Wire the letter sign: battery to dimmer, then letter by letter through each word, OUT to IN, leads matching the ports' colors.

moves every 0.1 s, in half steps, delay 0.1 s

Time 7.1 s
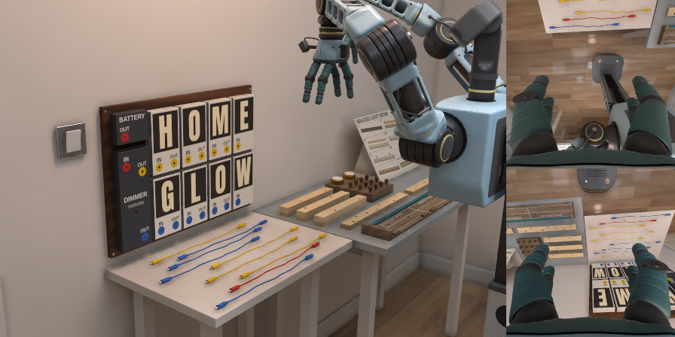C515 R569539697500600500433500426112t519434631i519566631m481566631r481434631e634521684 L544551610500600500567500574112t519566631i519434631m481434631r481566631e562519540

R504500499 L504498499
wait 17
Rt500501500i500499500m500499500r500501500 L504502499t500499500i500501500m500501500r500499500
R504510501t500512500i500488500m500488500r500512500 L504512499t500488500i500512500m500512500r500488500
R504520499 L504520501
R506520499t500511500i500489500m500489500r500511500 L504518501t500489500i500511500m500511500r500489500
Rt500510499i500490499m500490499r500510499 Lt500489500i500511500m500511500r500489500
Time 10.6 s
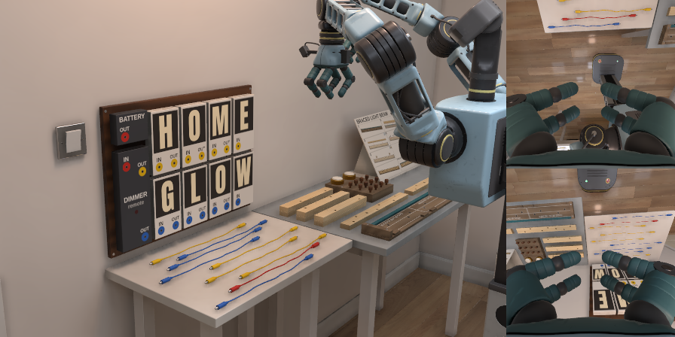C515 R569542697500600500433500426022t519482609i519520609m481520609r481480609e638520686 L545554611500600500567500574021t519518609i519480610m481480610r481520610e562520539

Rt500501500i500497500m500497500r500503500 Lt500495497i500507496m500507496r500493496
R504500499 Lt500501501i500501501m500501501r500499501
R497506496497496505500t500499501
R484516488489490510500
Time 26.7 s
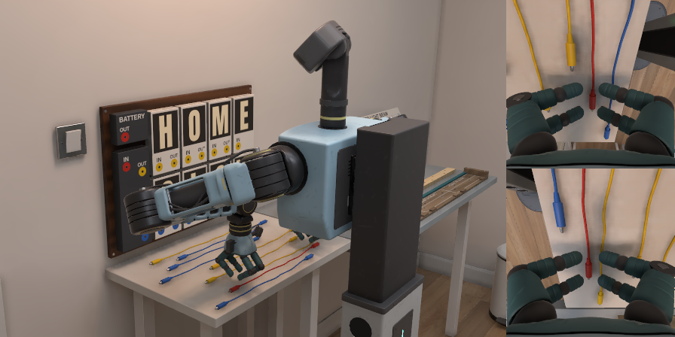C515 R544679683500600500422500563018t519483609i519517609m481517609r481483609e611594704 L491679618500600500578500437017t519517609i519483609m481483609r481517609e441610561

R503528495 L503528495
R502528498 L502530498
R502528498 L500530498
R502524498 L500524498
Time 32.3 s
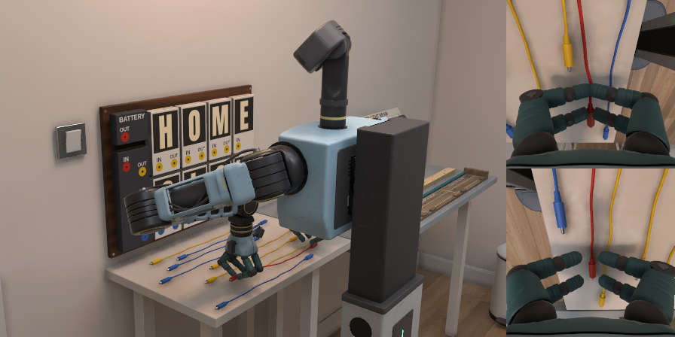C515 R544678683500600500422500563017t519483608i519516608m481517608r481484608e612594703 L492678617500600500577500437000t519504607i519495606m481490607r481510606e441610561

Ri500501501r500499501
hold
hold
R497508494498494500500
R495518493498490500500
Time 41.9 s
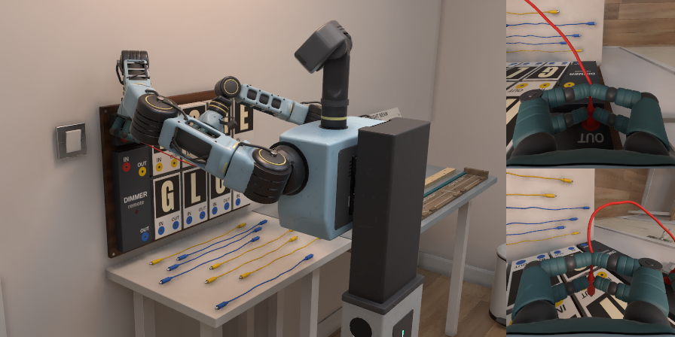C515 R458605670462582457449442436000t519496606i519506607m481510607r481491607e549586706 L419591642495600504435500424000t519504606i519495607m481490607r481510607e444560572

hold
hold
hold
Lt500487489
L497500505
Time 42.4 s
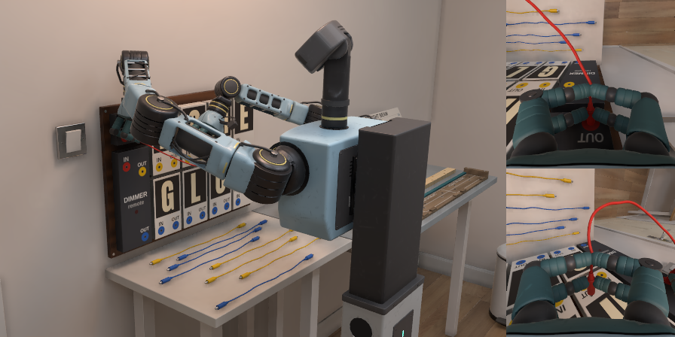C515 R458605670462582457449442436000t519496606i519506607m481510607r481491607e549586706 L418591642495600504435500424000t519504606i519495607m481490607r481510607e444560572

L504500497
L505500495t500489490i500517483m500517483r500482484
L505500495t500498497i500507493m500509493r500491493
Lt500510501i500493500m500497500r500503500
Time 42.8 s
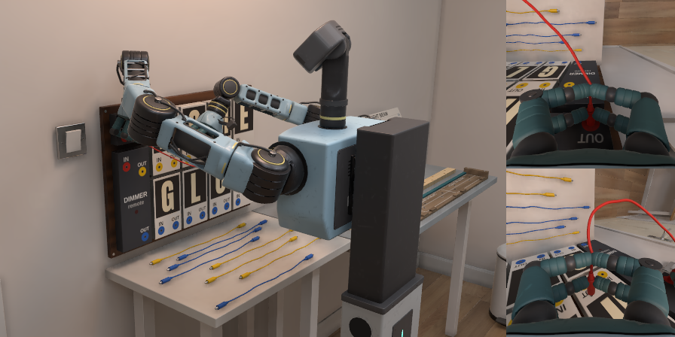C515 R457605671462582457449442436000t519496606i519506607m481510607r481491607e549586706 L419591642495600504435500424000t519505607i519494607m481490607r481510607e444560570

Lt500513502i500488502m500492502r500508502
Lt500514502i500486502m500491502r500509502
Lt500508502i500490503m500492503r500508503
L504498497t500502500i500496501m500497501r500504501
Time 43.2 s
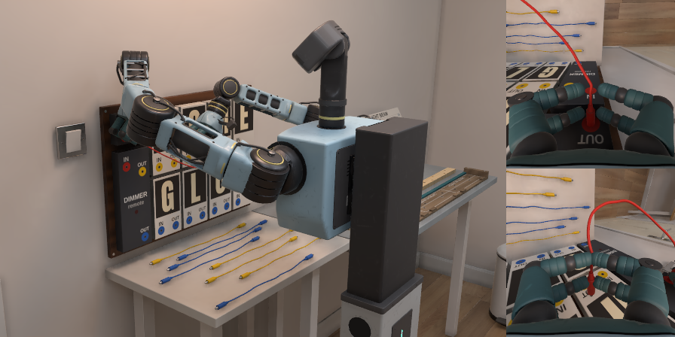C515 R457605671462582457449442436000t519496606i519506607m481510607r481491607e550586706 L419592642495600504435500424020t519519609i519483609m481482609r481518609e444560570

Lt500499500r500500501
L504494497t500505500i500494500m500495500r500505500
L504486497
L506474497i500495500
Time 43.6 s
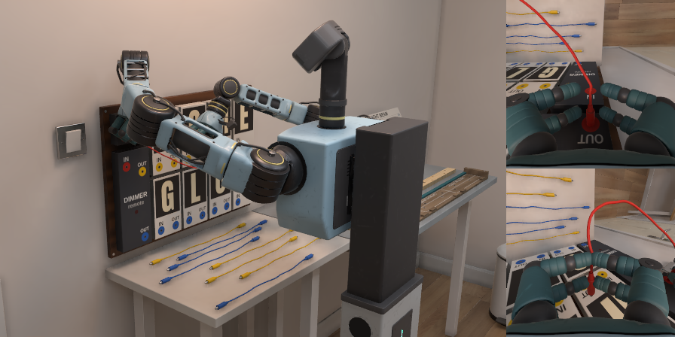C515 R457605671462582457449442436000t519496606i519506607m481510607r481491607e550586706 L419591642495600504435500424028t519522609i519478609m481478609r481522609e444560570

L511456492
L533450475500496500500e507474483
L565450449502490500500e498472448
R504498497 L592458427500484500500e499466417
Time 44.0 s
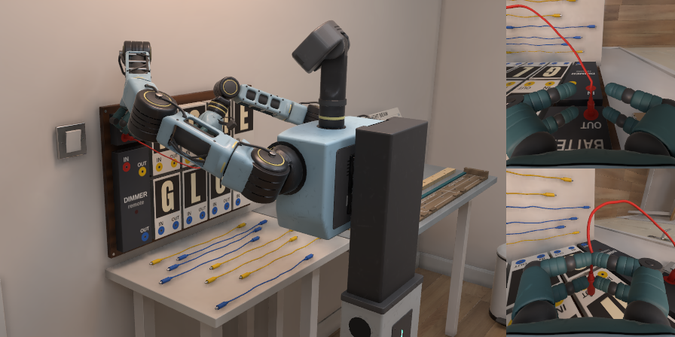C515 R457605671462582457449442436000t519496606i519506607m481510607r481491607e550586706 L424583638495600504437500422032t519524609i519476609m481476609r481524609e445556566

L606462413500480498500e501470413
R496500488496500503500 L611470408500476498500t500495500i500505500m500505500r500495500e507474412
R482506478491500507500 L609478404499472496500e512474409
R466514463482500515500 L602490399499470496500t500495500i500505500m500505500r500495500e514484407
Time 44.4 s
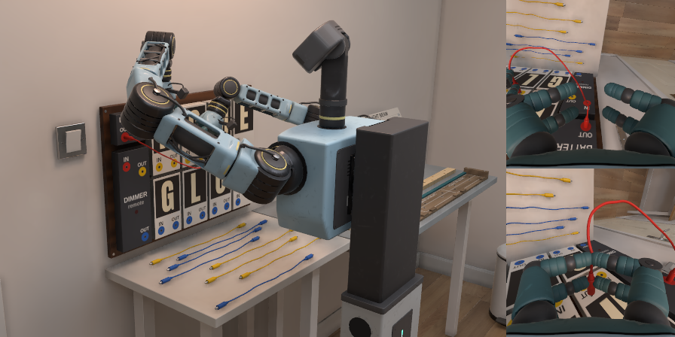C515 R456605669461580455450440437000t519496606i519506607m481510607r481491607e549587706 L442578624494600504448501415026t519521609i519479609m481479609r481521609e446551550

R451520447477500520500 L589502393497468494500t500499500i500501500m500501500r500499500e514496407
R441522434471500525500 L570516388497466494500t500496497i500506496m500507496r500493496
R434524427468500527500 L545530384497468496500t500499500i500501500m500501500r500499500
R432526426466502530500 L525542385499470496500t500496498i500507497m500507497r500493497
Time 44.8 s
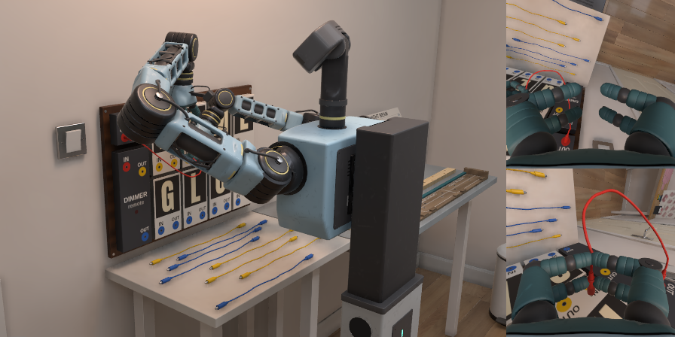C515 R446609659452567443458426448000t519496606i519506607m481510607r481491607e545594703 L454580605494600503465501406018t519517607i519483607m481484608r481517608e448552533

R430526426464502530500 L510548393499476496500t500501501i500499501m500499501r500501501
R432526426464502530500 L504540418497482496500t500497499i500504498m500505498r500495498
R434524427464502530500e464564453 L501524453t500501502i500498502m500498502r500502502
R439524433466502528500
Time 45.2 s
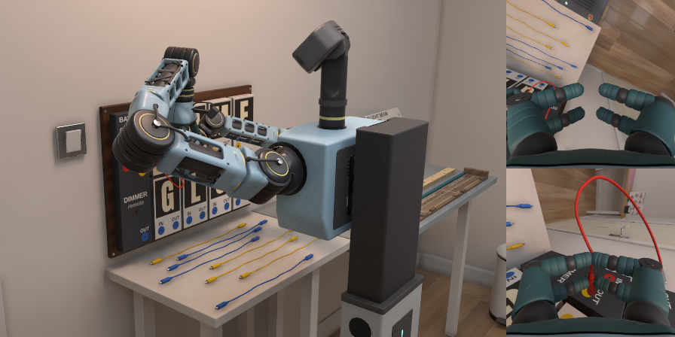C515 R434613645442545432472411465000t519496606i519506607m481510607r481491607e539606696 L455586590496600503477502403014t519516608i519485607m481486607r481514607e449562519

R444522440469502525500 L503502495
R458516454477502520500
R477508471 Lm500499500
hold
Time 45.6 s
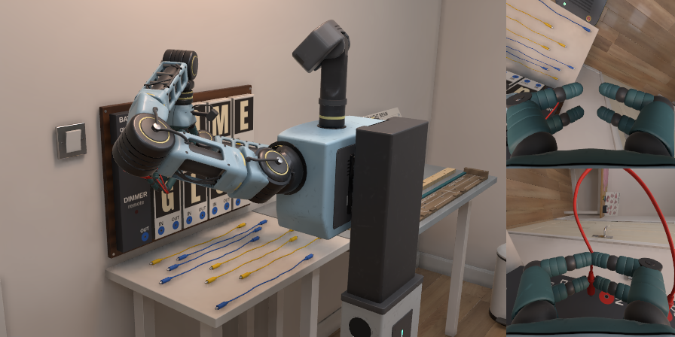C515 R425616637438527427482404479000t519496606i519506607m481510607r481491607e535614688 L455587589496600502477501403018t519517609i519483609m481483609r481517609e449562519

hold
hold
hold
hold
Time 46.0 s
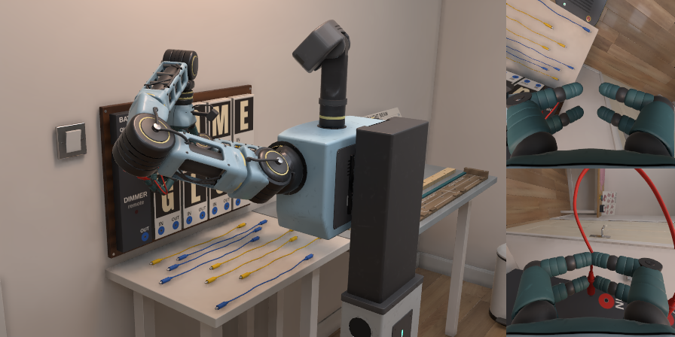C515 R425616636437526427483404480000t519496606i519506607m481510607r481491607e535614688 L455587589496600502477501403018t519517609i519483609m481483609r481517609e449562519

R502498500
hold
L504496501
hold
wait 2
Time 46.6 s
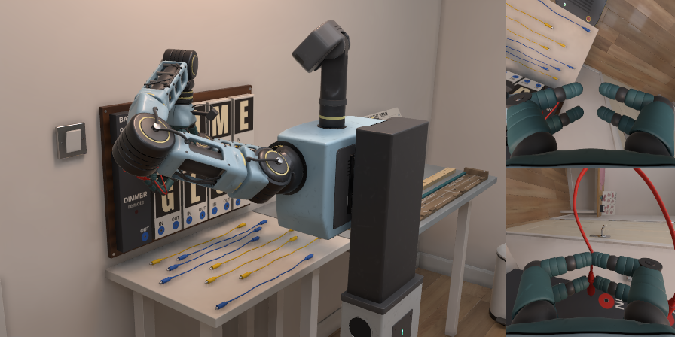C515 R425616636437526427483404480000t519496606i519506607m481510607r481491607e535614688 L455587589496600502477501403018t519517609i519483609m481483609r481517609e449562519

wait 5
R499488496500500502500
R493476491
R487468492500498502500
R481470495
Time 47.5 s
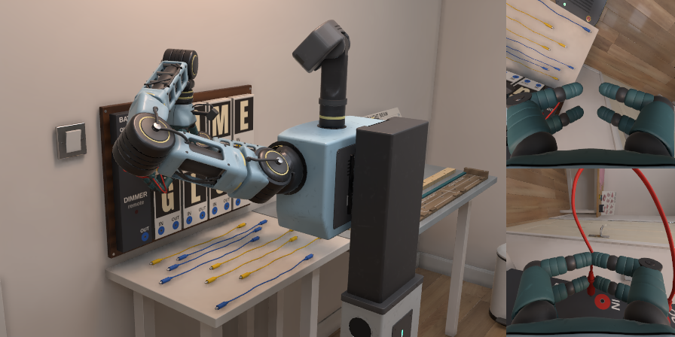C515 R424613635437526427484403479000t519496606i519506607m481510607r481491607e533613687 L455587589496600502477501403018t519517609i519483609m481483609r481517609e449562519

R482478503
R483484507
R487492510
R489496510498502502500
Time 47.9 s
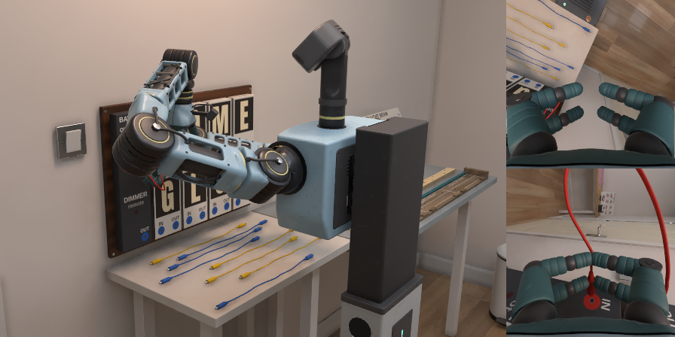C515 R420610636438526426484403479000t519496606i519506607m481510607r481491607e529610685 L455587589496600502477501403018t519517609i519483609m481483609r481517609e449562519

R490498512
R490498514500504502500
R488498514
R488500516502506502500
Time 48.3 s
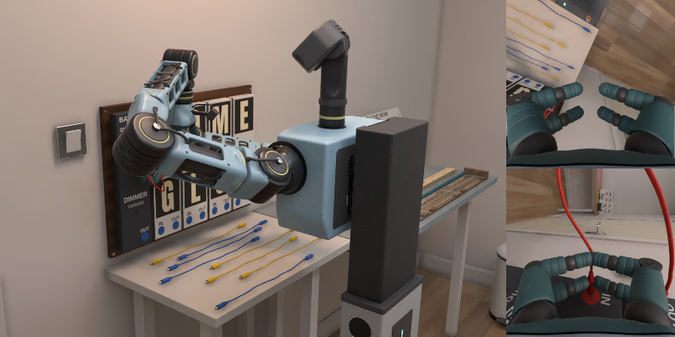C515 R418610638437525427485403480000t519496606i519506607m481510607r481491607e528610684 L455587589496600502477501403018t519517609i519483609m481483609r481517609e449562519

R487500518
R485500521500506500500
R487500520500504500500
hold
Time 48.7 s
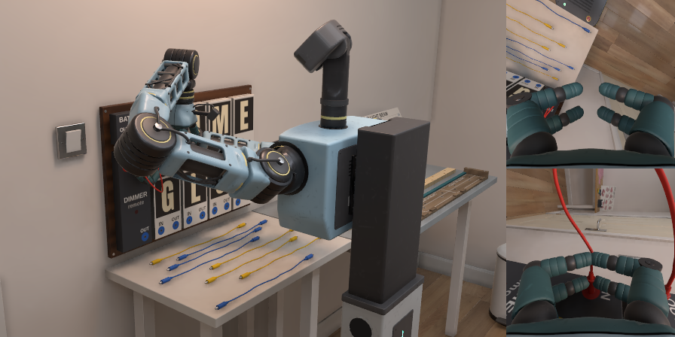C515 R416610639435526429485403479000t519496606i519506607m481510607r481491607e527609683 L456586589496600502477501403018t519517609i519483609m481483609r481517609e449562519

Rr500519481
hold
hold
hold
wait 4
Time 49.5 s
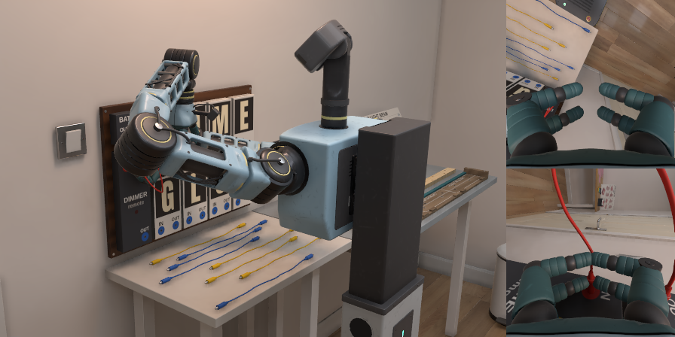C515 R416610639434526429485403479000t519496606i519505607m481510607r481490607e527609683 L456586589496600502477501403018t519517609i519483609m481483609r481517609e449561519

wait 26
Ri500481481
hold
hold
hold
hold
hold
hold
hold
hold
hold
hold
hold
hold
hold
hold
hold
hold
hold
hold
hold
hold
hold
hold
hold
hold
hold
R499500506 L507522517500492500500
R506498499t500512489 L517548532500486500500
R506498497t500507494i500487488m500486488r500514488 L528574550500480500500
R506498499t500498499i500498497m500495497r500505497 L537590559500474498500e485492537
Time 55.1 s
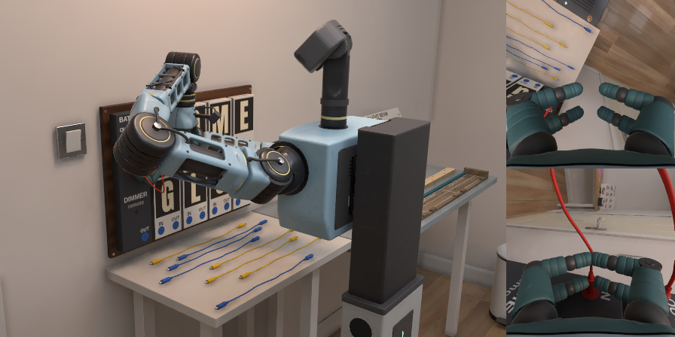C515 R416610639434526429485403480000t519496606i519505607m481510607r481490607e528609683 L457591592496600502482501402018t519517609i519483609m481483609r481517609e448561522

R511496504t500482502i500517502m500512502r500487502e504496510 L546600564502470498500e483488549
R518494511t500482502i500520502m500514502r500485502 L549608565502468498500
R531490519t500480502i500520502m500516501r500483501 L549610567502468498500
R550484525500500498500t500499501i500503501m500502501r500498501 L551612569502468500500
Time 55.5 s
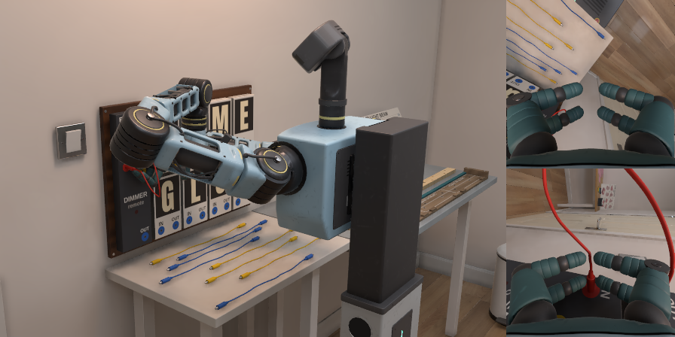C515 R418609640434526429484403479022t519481608i519519608m481520609r481480609e530609686 L464609603496600500500500400018t519517609i519483609m481483609r481517609e444559532

R578480518500510488500i500496500m500496500r500504500 L552612571504468499500e481498598
R604476504501520478500t500507500i500493500m500493500r500507500 L550612571504468499500e484502606
R620476493501526469500 L549612569504468497500e491510613
R626480493501528467500 L547612570504468497500
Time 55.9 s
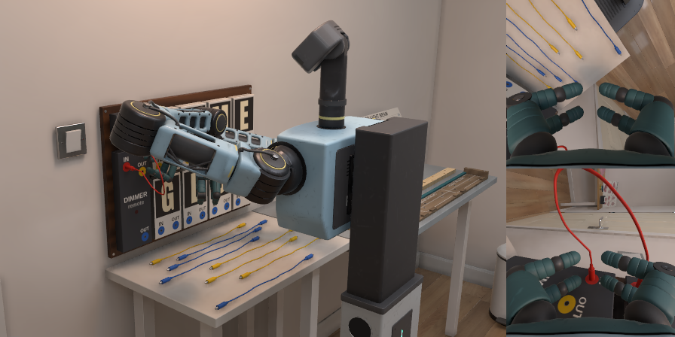C515 R430606643431532435475405481020t519482609i519518609m481519609r481481609e543606699 L472629616497600500519500402018t519517609i519483609m481483609r481517609e441559551

R618492504501530465500 L547612570502468498500
R606506520500530464500r500501500 L545612570502468500500
R590524543502532463500e574460535 L541610570504468499500
R579542563502532461500e571470527 L535606571504468499500
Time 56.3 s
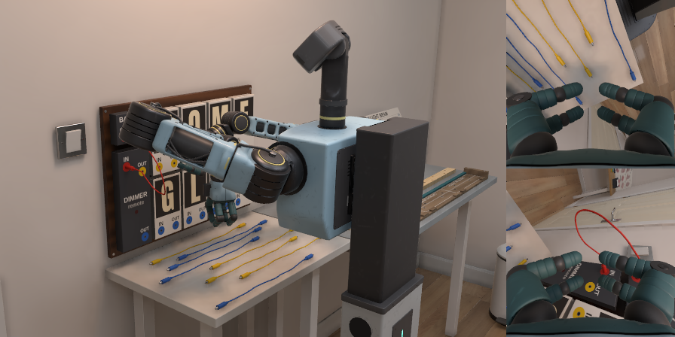C515 R450606645428546448454412487018t519483609i519517609m481517609r481483609e557598708 L479648628498600499537500407018t519517609i519483609m481483609r481517609e442566572

R567556579502532463500e570480521 L515594573504468497500
R562566589502532461500 L492580576504468497500
R557568594502532461500 L456560580504468499500
R557570594502532461500 L426542584502468500500e514542536
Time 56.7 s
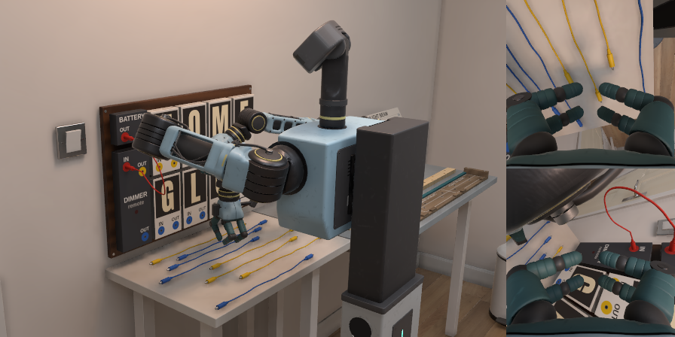C515 R462616659431562462434425497018t519483609i519517609m481517609r481483609e569595711 L481664641499600499554500416018t519517609i519483609m481483609r481517609e445576584

R555572595502532461500 L406528585502468500500e513538528
R557572596504532463500 L396522587504468499500e517538534
R557572596504532463500 L397526583504470499500
R557570596504534463500 L402532576502472502500
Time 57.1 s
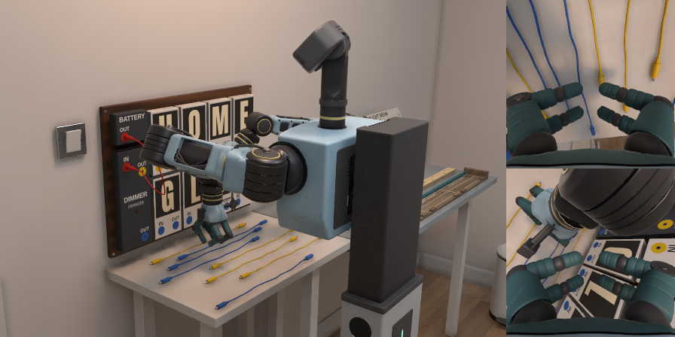C515 R471629677440576475420441510018t519483609i519517609m481517609r481483609e578595712 L465670656500600499569499428018t519517609i519483609m481483609r481517609e448583590

R555570597502534463500e520494499 L419540563502478502500
R555572597502534461500 L437544548502484502500
R557572594502532463500 L460532528
R559572594504532463500
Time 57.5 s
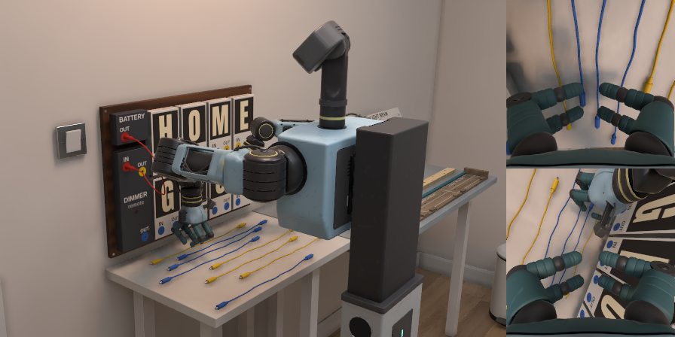C515 R481641694455588486412459526018t519483609i519517609m481517609r481483609e582594712 L452676667501600499578499437018t519517609i519483609m481483609r481517609e454592597

R557570594504532463500 L492504501
R557570596504532463500
R557572596504532463500
R557574594502532463500
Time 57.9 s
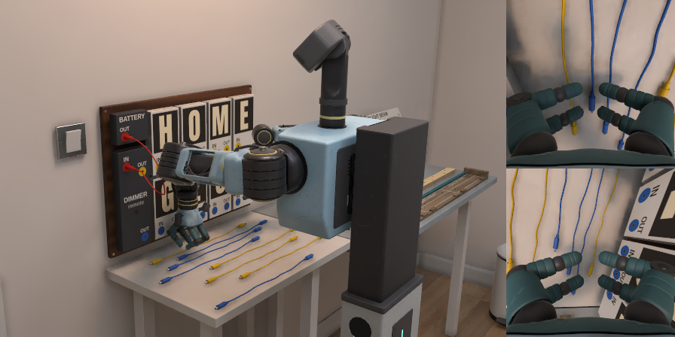C515 R491654712473596495412478542018t519483609i519517609m481517609r481483609e582596711 L451678668500600500578500438018t519517609i519483609m481483609r481517609e454592597

R554578589503530465500e471514498 L500498498
R549582581503528469500e465512499
R538584565504522475500e465522495
R530578550505518481500e465522495
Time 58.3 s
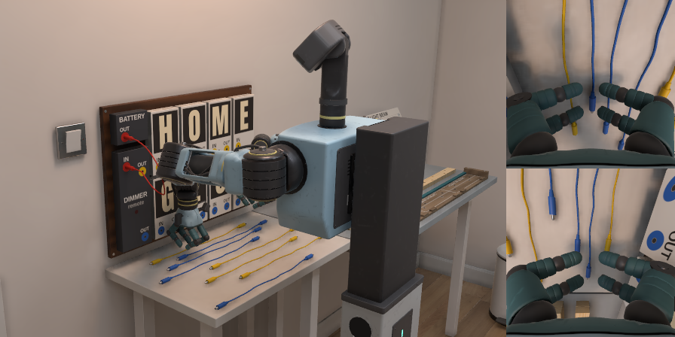C515 R501669727493600498418495557018t519483609i519517609m481517609r481483609e578599711 L451678668500600500578500438018t519517609i519483609m481483609r481517609e454592597

R518554527e475518496
hold
R502506502
hold
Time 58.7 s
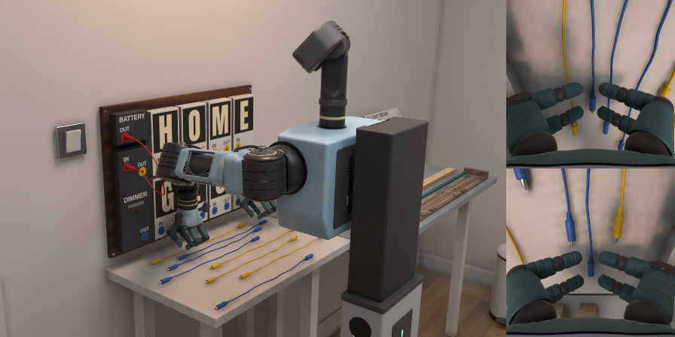C515 R504677733499600500422500562018t519483609i519517609m481517609r481483609e575601711 L450678668500600500578500438018t519517609i519483609m481483609r481517609e454592597

hold
R499498496500500500500
hold
L499500496
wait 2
R497508496 L501506492
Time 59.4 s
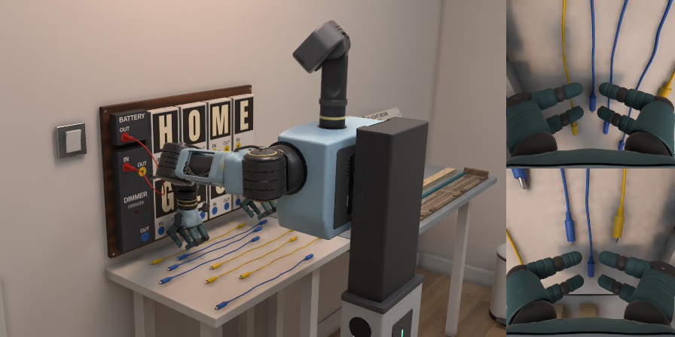C515 R504678733499600500422499562018t519483609i519517609m481517609r481483609e575601711 L450678668500600500578500438018t519517609i519483609m481483609r481517609e454592597

R497518496500500498500 L500514488502502500500
R497524494 L500522490
R499526496 L501526492
R501528496 L501528496
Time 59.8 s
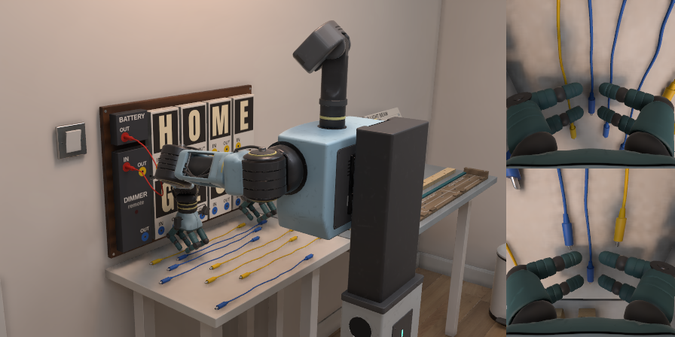C515 R503681732500600500422500562018t519483609i519517609m481517609r481483609e573602710 L450681667500600500578500437018t519517609i519483609m481483609r481517609e453594596

R502528498 L501528496
R500526498 L502526498
R500522498 L502522498
R502514498 L500514498
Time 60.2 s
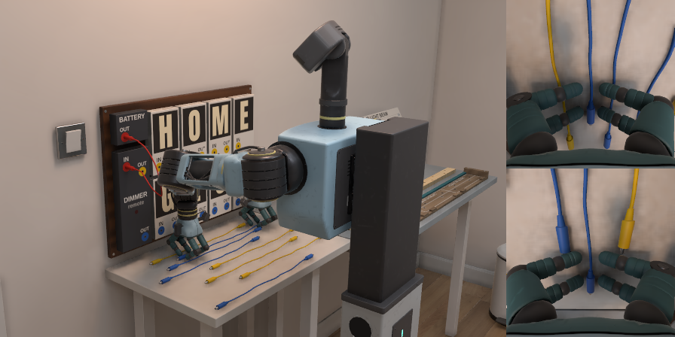C515 R503686732500600500422500562018t519483609i519517609m481517608r481483609e572604709 L450686667500600500578500437018t519517609i519483609m481483609r481517609e455597597

hold
Rt500504501i500496501m500496501r500504501 Lt500495500i500505500m500505500r500496500
Lm500504501r500496501
Rt500504501i500496501r500504501 Lm500504501r500496501
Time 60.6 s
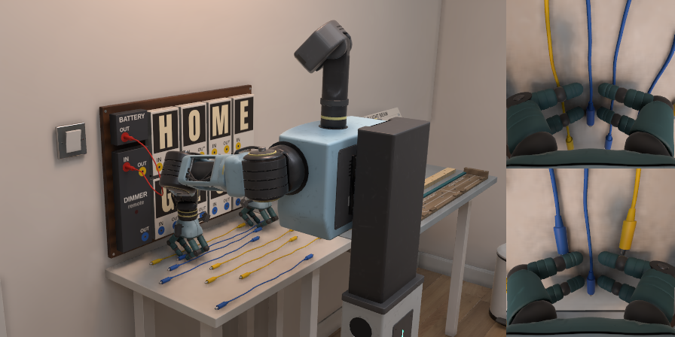C515 R504686732500600500422500562012t519486608i519514608m481515608r481486608e572605709 L451686667500600501578501437011t519513608i519486608m481486608r481514608e455598597

Rt500504501i500496501m500496501r500504501 Lt500496501i500504501m500504501r500496501
Rt500504501i500496501m500496501r500504501 Lt500496501i500504501m500499501r500501501
Rt500504501i500496501m500501501r500499501 Lt500496501i500504501
Rt500504501i500496501 L500510498t500496501i500504501
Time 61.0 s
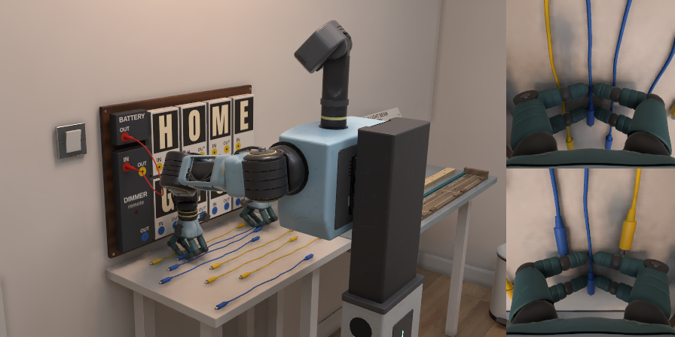C515 R504686732500600500422500562003t519491608i519510608m481512608r481489608e572605709 L450686667500600501578501437001t519508608i519491608m481488608r481512608e455598598

Rt500504501i500496501 Lt500496501i500504501
Rt500504501i500496501 Lt500496501i500504501
Rt500504501i500496501 Lt500496501i500504501
Rt500505501i500498501 Lt500498498i500504497m500504498r500496498
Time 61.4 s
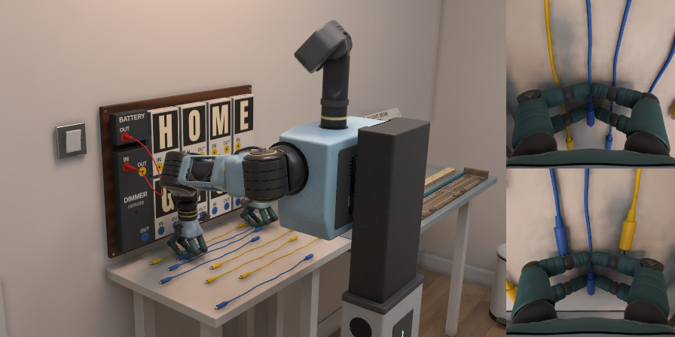C515 R504686732499600500422500562000t519494609i519508609m481513608r481487608e572605709 L451686667500600501578501437000t519506609i519492609m481487608r481513608e455598597

Rt500505496i500491494m500491495r500509495 Lt500492493i500513489m500514491r500487491
Rt500511490i500483485m500482486r500518486 Lt500487487i500520480m500521482r500480482
Rt500514485i500477476m500477478r500523478 Lt500486486i500521478m500521480r500480480
Ri500478478m500479480r500521480 L500504498t500487488i500520480m500519482r500480482
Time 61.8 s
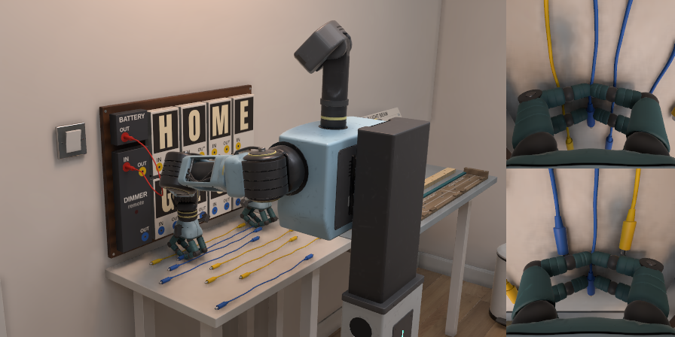C515 R503686732500600500422500562000t519496608i519507607m481510607r481490607e572605709 L450686667500600501578501437000t519505607i519494607m481490606r481510606e455598597

R502496498m500480481r500520481 L500496498r500481483
R502484498 L500482498
R500460498 L500460498
R502442498 L501442496
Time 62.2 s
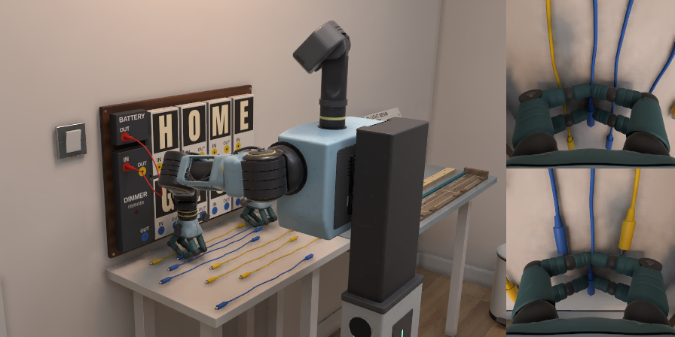C515 R503684732500600500422500562000t519496607i519506607m481510607r481491607e573604710 L450684667500600500578500437000t519505607i519494607m481490606r481510606e454596597

R501450496 L503450493m500519482e492466499
Le498480502
R500490498
hold
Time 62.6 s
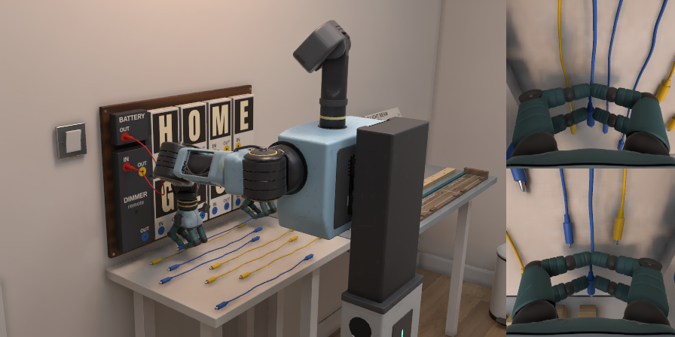C515 R504678732500600500422500562000t519496607i519506607m481510607r481491607e574602710 L451678666500600501578501437000t519505607i519494607m481490606r481510606e453591596

hold
hold
hold
hold
R501498496
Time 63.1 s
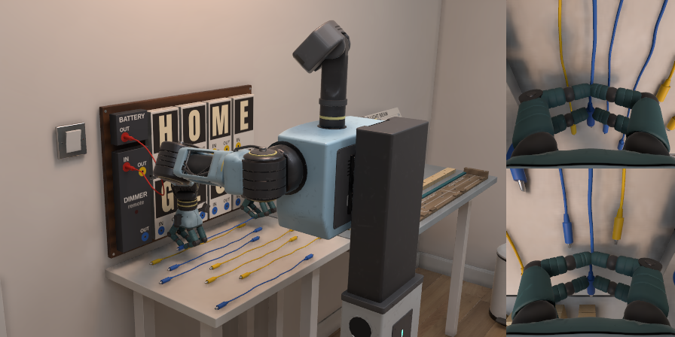C515 R504678732500600500422500562000t519496607i519506607m481510607r481491607e574602710 L450678667500600500578500437000t519505607i519494607m481490606r481510606e453591596

hold
hold
hold
R497484482501492504500 L504486489498508500500
R495470468501484506500 L507470483496518501500
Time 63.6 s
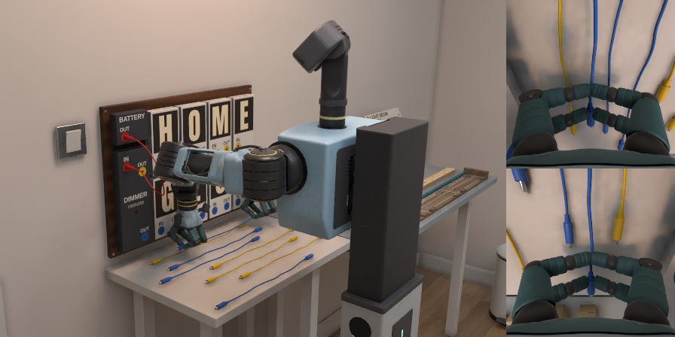C515 R504678732500600500422500562000t519496607i519506607m481510607r481491607e575601710 L451678667500600500577500437000t519505607i519494607m481490606r481510606e452591596

R490452451500472510500 L510454476496528501500
R489440441500466512500 L513444470496536499500
R486432433498462514500 L515436465494540499500
R485430431499458516500 L515432465492542499500
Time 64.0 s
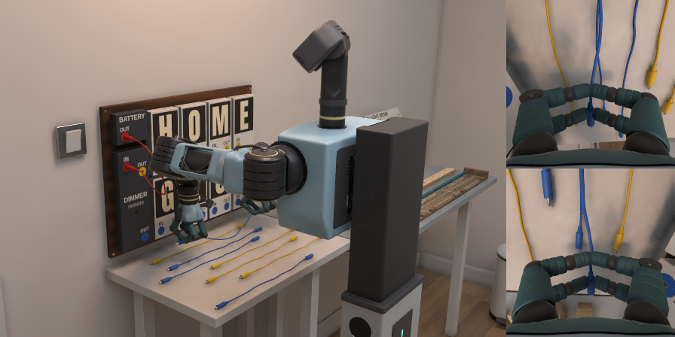C515 R502670724494600500413495549000t519496607i519506607m481510607r481491607e580598711 L452670663500600498566499424000t519504607i519495607m481490606r481510606e449585592

R483434432499458516500 L515436465492544499500
R481440432499456516500e512482502 L513442466492544499500
R477450433499456516500e502486502 L507454469492544499500
R472462436499456516500e500488502 L502466471492544501500
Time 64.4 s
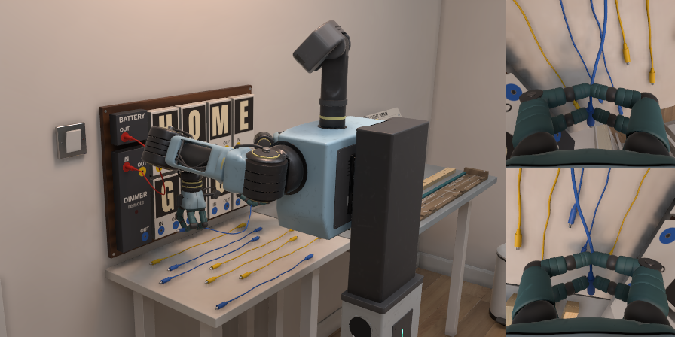C515 R499659712484599496404486525000t519496607i519506608m481510607r481491607e583595712 L455659657499600494544495410000t519504607i519495607m481490606r481510606e447579588

R468474438499458516500e492496501 L498478474492546501500
R464482441499456516500 L494486477492546499500
R463486443499456516500 L493492479492546499500
R463488443499456516500 L491494479494544499500e497494492
